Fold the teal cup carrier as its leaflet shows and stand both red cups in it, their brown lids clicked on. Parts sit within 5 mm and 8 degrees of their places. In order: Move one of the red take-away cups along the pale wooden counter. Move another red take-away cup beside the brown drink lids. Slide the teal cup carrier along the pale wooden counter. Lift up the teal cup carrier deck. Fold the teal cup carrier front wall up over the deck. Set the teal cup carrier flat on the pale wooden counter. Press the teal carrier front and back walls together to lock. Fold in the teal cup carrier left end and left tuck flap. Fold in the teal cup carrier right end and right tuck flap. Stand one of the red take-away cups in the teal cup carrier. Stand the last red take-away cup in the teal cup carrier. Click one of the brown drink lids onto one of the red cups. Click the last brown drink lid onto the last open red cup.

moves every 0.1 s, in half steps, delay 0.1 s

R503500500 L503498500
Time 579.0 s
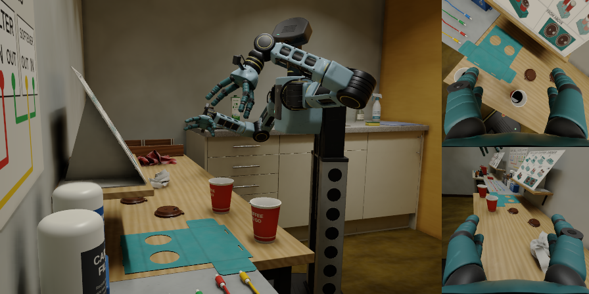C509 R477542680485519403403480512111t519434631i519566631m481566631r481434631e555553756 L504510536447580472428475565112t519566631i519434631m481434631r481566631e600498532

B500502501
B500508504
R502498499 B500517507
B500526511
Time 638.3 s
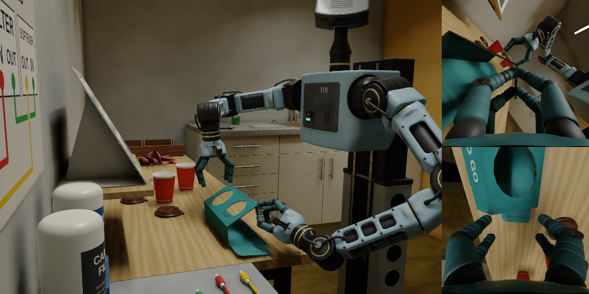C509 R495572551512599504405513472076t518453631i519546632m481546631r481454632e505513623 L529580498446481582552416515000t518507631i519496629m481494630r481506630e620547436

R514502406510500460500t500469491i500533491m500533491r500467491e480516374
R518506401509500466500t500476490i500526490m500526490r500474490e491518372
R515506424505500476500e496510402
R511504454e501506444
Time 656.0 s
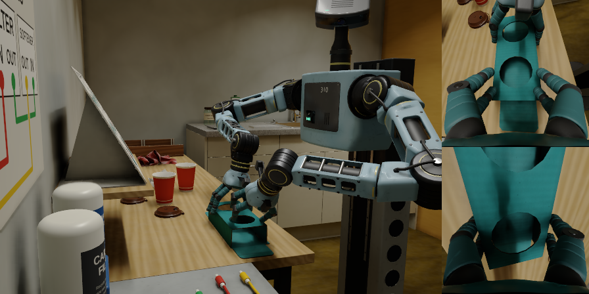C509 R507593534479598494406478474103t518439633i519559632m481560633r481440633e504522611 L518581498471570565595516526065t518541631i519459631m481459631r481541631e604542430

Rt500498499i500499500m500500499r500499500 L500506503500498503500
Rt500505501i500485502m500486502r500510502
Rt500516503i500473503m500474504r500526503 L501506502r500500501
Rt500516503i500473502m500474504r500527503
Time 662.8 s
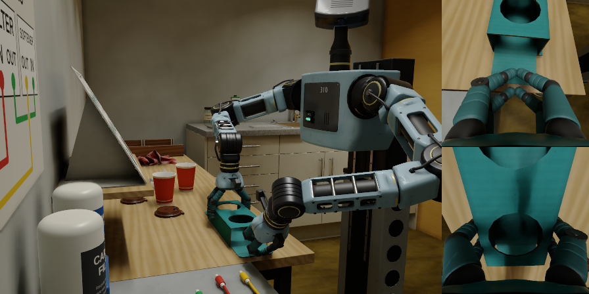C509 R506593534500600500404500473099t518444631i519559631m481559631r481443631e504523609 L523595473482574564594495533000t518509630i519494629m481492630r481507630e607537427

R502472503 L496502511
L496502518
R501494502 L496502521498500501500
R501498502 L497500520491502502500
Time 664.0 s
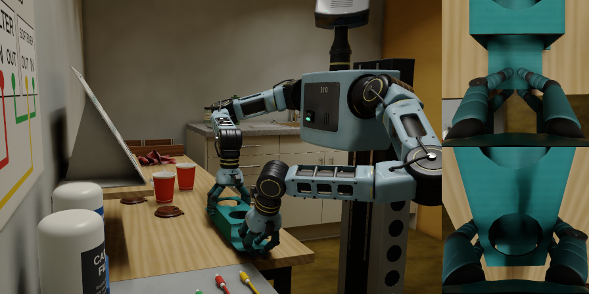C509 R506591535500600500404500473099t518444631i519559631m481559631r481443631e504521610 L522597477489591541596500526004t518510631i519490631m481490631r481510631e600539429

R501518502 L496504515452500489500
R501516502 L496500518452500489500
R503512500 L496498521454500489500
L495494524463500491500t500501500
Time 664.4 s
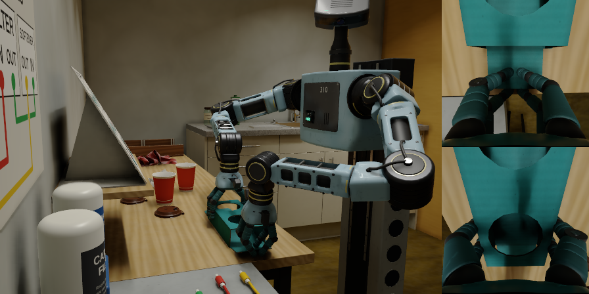C509 R506594535500600501404500473099t518444631i519559631m481559631r481443631e504522609 L521598478496599515596500526003t518509631i519490631m481489631r481510631e591542432

L495496529472500493500m500501499
L493498530r500500499e463520531
L495500529
L497502522503500500500
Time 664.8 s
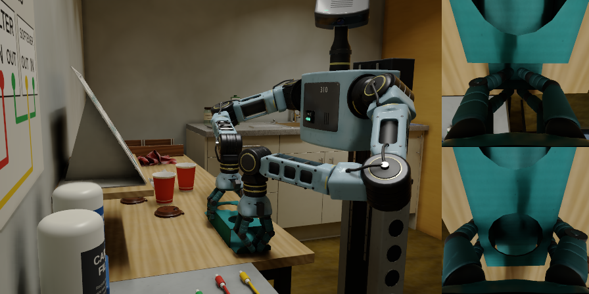C509 R506595535499600500404499473099t518444631i519559631m481559631r481443631e504523610 L520597482500600501596500526004t518510631i519490631m481490630r481510631e583545436

L499502516508500501500m500500501
L501502512519500506500
L502500506530500507500r500500501
L506494491540500510500
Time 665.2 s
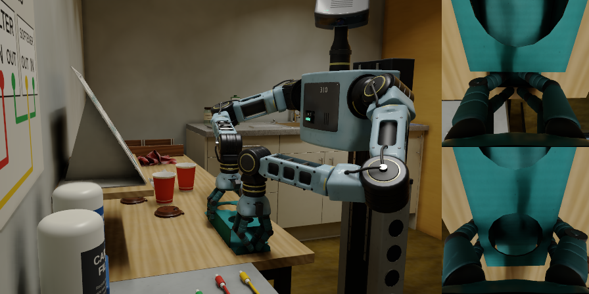C509 R506595535499600500404499473099t518444631i519559631m481559631r481443631e504523610 L520598484498600506596500527004t518510631i519490631m481491631r481510630e583546437

L510490470547500512500
Rr500544499 L515484454550500513500
L518484441552500513500
L517490437551500514500
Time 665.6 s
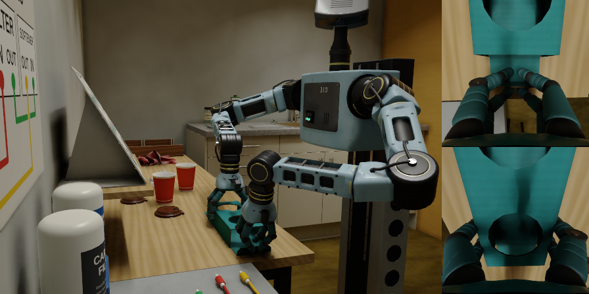C509 R506595535499600500404499473099t518444631i519559631m481559631r481443631e504523609 L521596480492595530596499527004t518510631i519490631m481490631r481510631e593542431

L517502437551500514500
R501492502 L511504449543494510500
R501484502 L507504467536490505500
R501476502 L503500480531488501500
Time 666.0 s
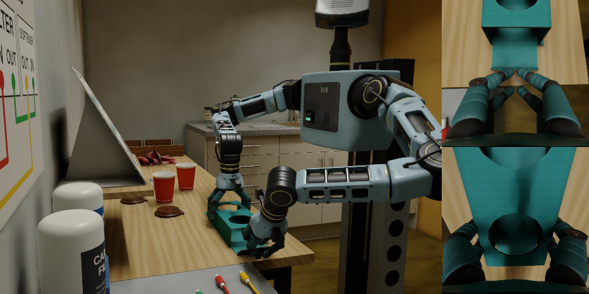C509 R506594535500600500404500473099t518444631i519559631m481559631r481443631e504523609 L524596471486583554596499527004t518510631i519490631m481490631r481510631e605536426

R502474503 L502500489527488499500
R502480503 L502500493520492500500
R500488503
hold
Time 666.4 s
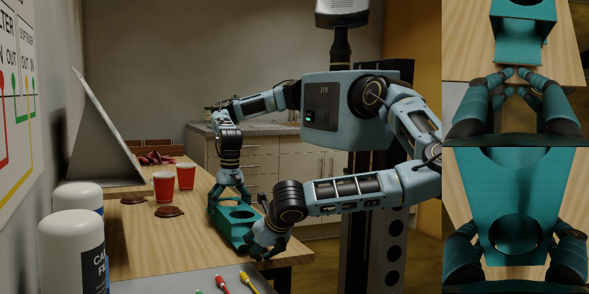C509 R506591535500600500404500473099t518444631i519559631m481559631r481443631e504521610 L524596469482574565594495532004t518510631i519490631m481490631r481510631e608536427

hold
hold
hold
R501494502 L500498507506498498500
R501488502 L500496510515494496500
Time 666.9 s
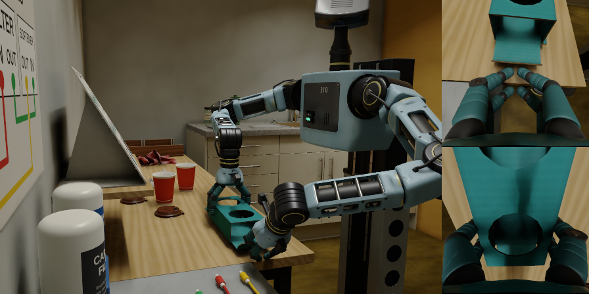C509 R506591535500600500404500473099t518444631i519559631m481559631r481443631e504521610 L524596469482573566594494533004t518510631i519490631m481490631r481510631e608536427

R501484502 L498496514520492497500
R501484502 L498496517525490496500
L497498520531488494500
R502498503 L497498522538486491500
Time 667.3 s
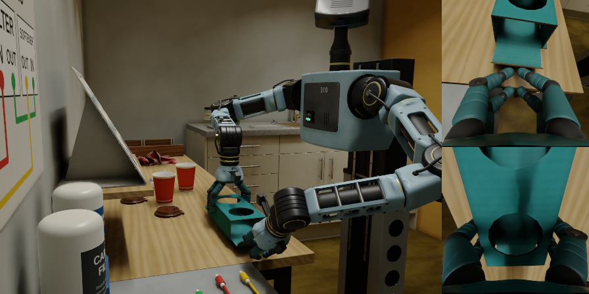C509 R506589535500600500404500473099t518444631i519559631m481559631r481443631e504520610 L523595471480567572593490535004t518510631i519490631m481490631r481510631e608538428

R501504502 L495498526543486490500
R503506500 L493498530547486489500
R503506500 L493498533547486489500
R503506500 L493498530543488490500
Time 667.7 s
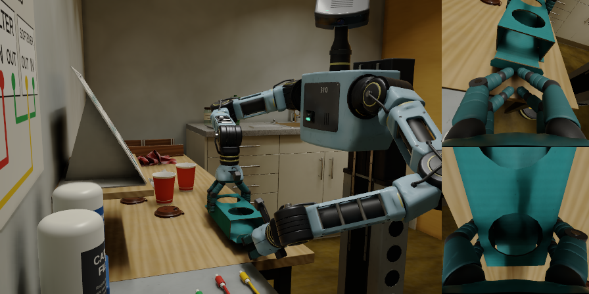C509 R506589535500600500404500473099t518444631i519559631m481559631r481443631e504520610 L522595474478550584589476538004t518510631i519490631m481490631r481510631e607543431

R501512502 L495498524530492493500
R501520502 L497500520
R501524502 L497500520
R503526500 L497498525i500499501
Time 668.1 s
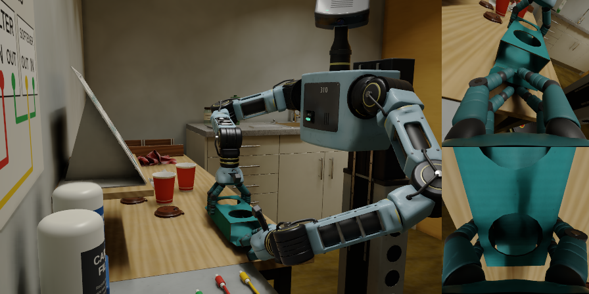C509 R506591535500600501404500473099t518444631i519559631m481559631r481443631e504521610 L521594478475534590586465537003t518510631i519491630m481490631r481509631e606548435

R502520499 L495496529
R502516499e499500496 L494492532
L493492530r500502500
L495490529i500498501
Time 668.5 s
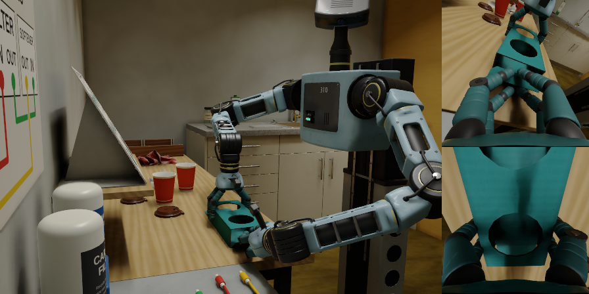C509 R506595535500600500404500473099t518444631i519559631m481559631r481443631e504523609 L520594482475534591586465537003t518510631i519491631m481490631r481509631e606549436

R501502502 L497492525r500503501
L496494521
L496494515i500497501r500504502
L498492514r500505502
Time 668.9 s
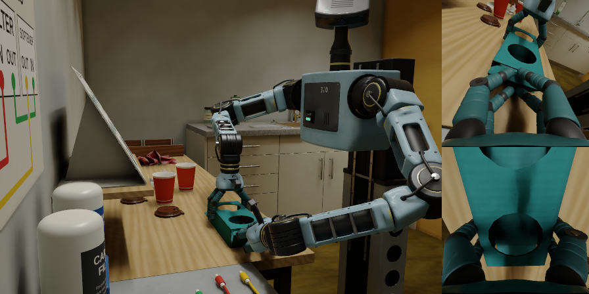C509 R506595535499600500404499473099t518444631i519559631m481559631r481443631e504522609 L519592486475534591586465537003t518510631i519491631m481490631r481508630e606549436

L500490510
L502486509
L501486512496500501500r500506503
L499488516491502502500
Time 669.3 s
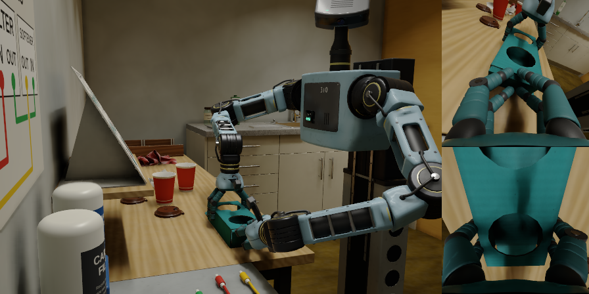C509 R506595535499600500404499473099t518444631i519559631m481559631r481443631e504522609 L519591487475534591586465537004t518510631i519489631m481490631r481509630e606549436

L498492517490502503500
L498494517490502503500
L500490510488504504500r500506502
L502482503484506505500i500500501
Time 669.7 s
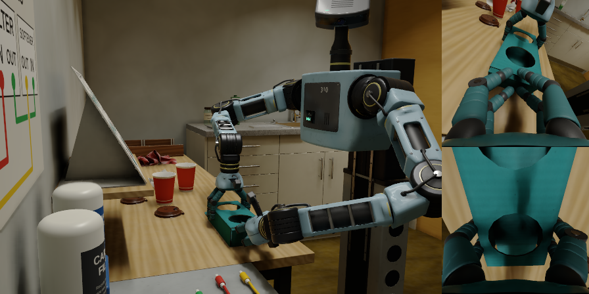C509 R506595535499600499404499473098t518444631i519559631m481559631r481443631e504522610 L519590488475539589586468539005t518510631i519489631m481490631r481509631e606547434

L504476495478508507500
L504472489475508507500i500502500r500507503
L504470489475506507500i500502499
L504468492475508507500
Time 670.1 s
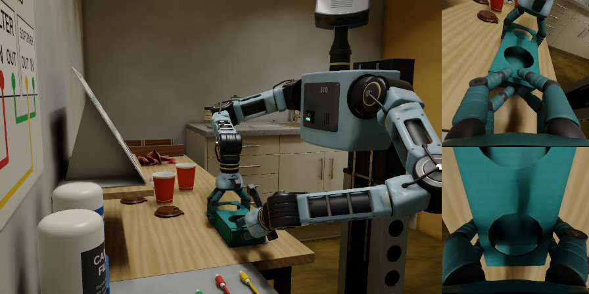C509 R506595535499600499404499473098t518444631i519559631m481559631r481443631e504522610 L519587487477548585589475539005t518510631i519489632m481490631r481512632e606544432

Rt501531502r500543500 L501468494475508507500r500498499
L502468496476508505500r500496498
L500476497484506505500
Lr500497499
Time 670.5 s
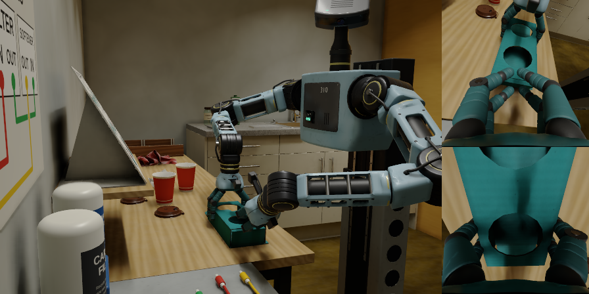C509 R506595535499600500404499473099t519444631i519559631m481559631r481443631e504522609 L519583486478558578591483538003t518510631i519490631m481490631r481513632e606539428

hold
L501498502
hold
hold
L501510504508498497500
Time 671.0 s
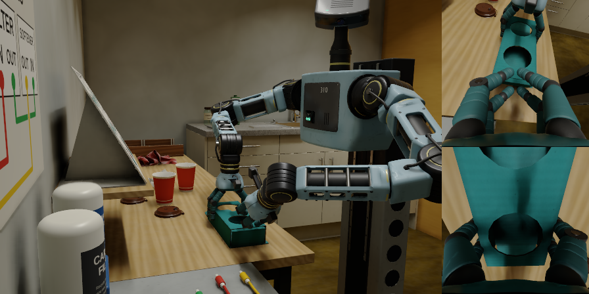C509 R506595535499600500404499473099t519444631i519559631m481559631r481443631e504522609 L519581485479561576592486537003t518510631i519490631m481490631r481510631e605538427

L500520507515494496500
L500528507521492494500
L499530508524492495500
L498536514531490491500
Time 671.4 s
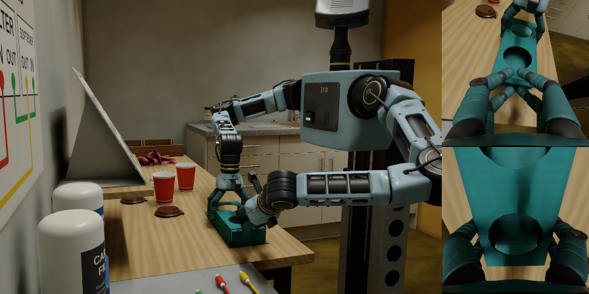C509 R506595535499600500404499473099t519444631i519559631m481559631r481443631e504522609 L519583486478556580591481538003t518510631i519490631m481490631r481510631e606540429

L497538520536490491500
L498530524530492493500
L497518525519494496500
L495510524
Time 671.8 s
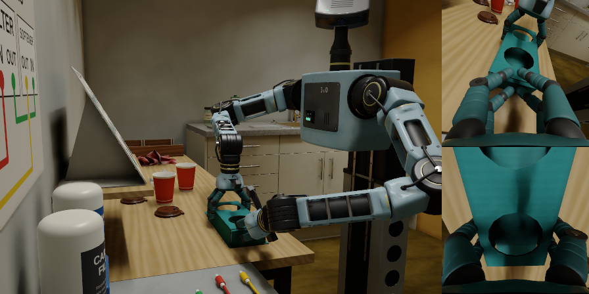C509 R506595535499600500404499473099t519444631i519559631m481559631r481443631e504522609 L519589488476543587588471538003t518510631i519490631m481490631r481508630e606546433

L497502520r500504502
L499494508494502502500
L502486499486504505500r500507503
L506478491479506506500
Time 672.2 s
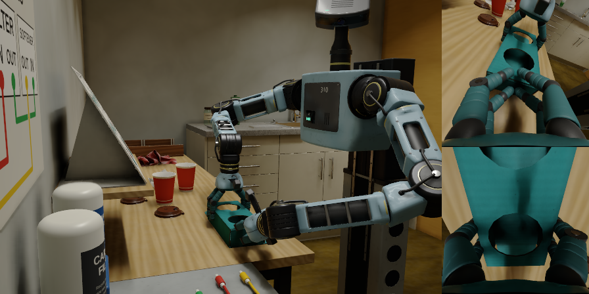C509 R506595535500600500404500473099t519444631i519559631m481559631r481443631e504522610 L518590490476540588587469538003t518510631i519490631m481490631r481506629e605547434

L506474485476506508500r500508504
L506470485473506508500
L505468486475508507500r500499500
L503466490475508507500
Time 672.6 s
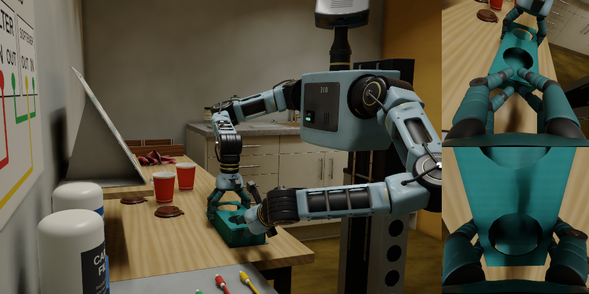C509 R506595535500600500404500473099t519444631i519559631m481559631r481443631e504522609 L519586488477550583589477539003t518510631i519490631m481490631r481513633e606543431

L502468493476508505500
L502476496482506503500
Lr500499499
hold
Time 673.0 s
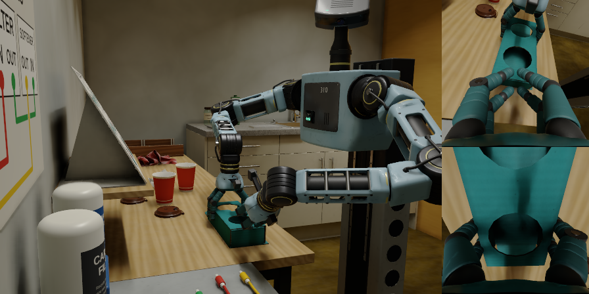C509 R506595535500600500404500473099t519444631i519559631m481559631r481443631e504522609 L519582486479560577591484538003t518510631i519490631m481490631r481511632e605538428

hold
Ri501451498m501453499r501542500
hold
Lt500504501i500495501m500495501r500505501
Lt500526505i500474505m500474505r500526505
Lt500549502i500445500m500443499r500554500
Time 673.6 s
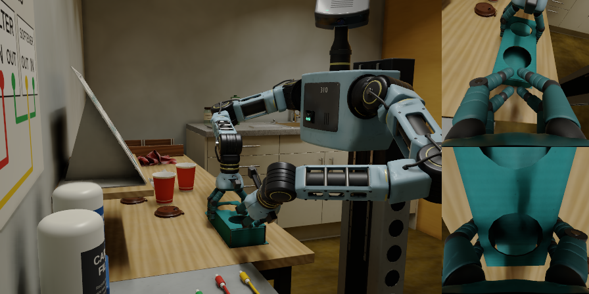C509 R506595535500600500404500473099t519444631i519559631m481559631r481443631e504522609 L519581486479561576592485537005t518511631i519490631m481490632r481511631e605538428

Lt500571485i500429486m500432488r500570487
Lt500555481i500437477m500439478r500563477
Lt500537479m500461479
hold
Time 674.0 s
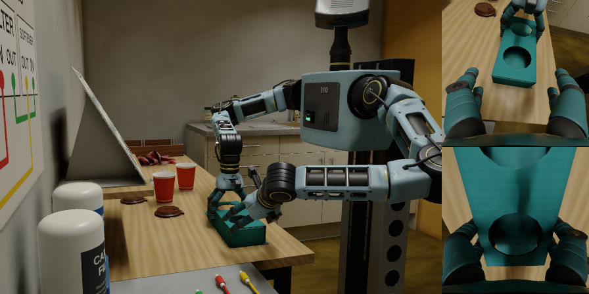C509 R506595535500600500404500473099t519444631i519559631m481559631r481443631e504522609 L519581486479561576592485537112t518579625i519424626m481426627r481575626e605538428

Lm500492493
hold
Rt500516502i501475503m501476503r501521503 L500498510493502500500t500499501i500502501m500502501r500498502
Rt499500500i500501500m500501500r500501500 L497496522479504499500t500494505i500509507m500508507r500491508
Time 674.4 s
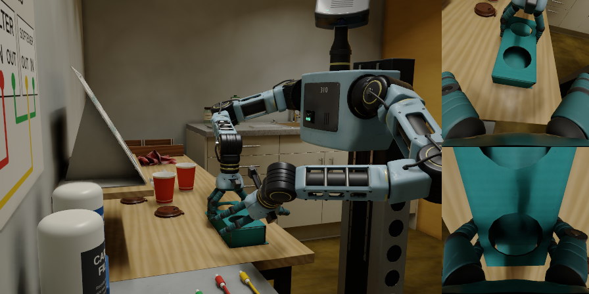C509 R506595535500600500404500473099t519444631i519559631m481559631r481443631e504522609 L519581486479561576592485537112t518594613i519406613m481406614r481594613e605538428

Rt500498500i500502500m500502500r500498500 L492494536465506497500t500498501i500503502m500502502r500497502
Rt500496500i500503500m500503500r500496500 L490492543459506496500t500492506i500512509m500512509r500487509
R499482508497500500500t501489499i500508499m500508498r500491499 L488494544456506495500t500497501i500501500m500501500r500500499
R498448517494500499500t500481493i500516493m500517492r500482493 L488496544454506495500t500497502i500501500r500499500
